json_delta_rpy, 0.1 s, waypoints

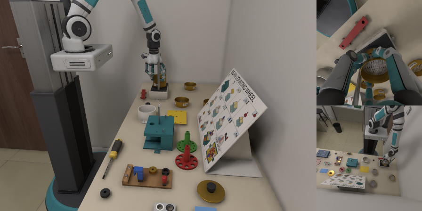R 408 243 121, 0 0 -100, 100 -4 0, 88, tips 0 -15 146, 23 -8 147, 42 57 147, -42 57 147, -23 -8 147. Base. Camera 517 -1007 525, -6 90 -44, 100 6 -1

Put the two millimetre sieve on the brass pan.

{"arm": {"position": {"x": 0.2, "y": 0.0, "z": -4.0}, "rotation": {"roll": -0.2, "pitch": 0.0, "yaw": 0.5}, "grip": 0.47, "thumb": {"thumb_x": 0.0, "thumb_y": 2.8, "thumb_z": -2.1}, "index": {"index_x": -6.1, "index_y": 3.9, "index_z": -2.5}, "middle": {"middle_x": -8.7, "middle_y": -9.6, "middle_z": 0.8}, "ring": {"ring_x": 7.9, "ring_y": -8.0, "ring_z": 0.9}, "little": {"little_x": 5.4, "little_y": 4.0, "little_z": -2.3}}, "base": {"forward": 0.4, "left": -0.1, "turn_left": 0.0}}
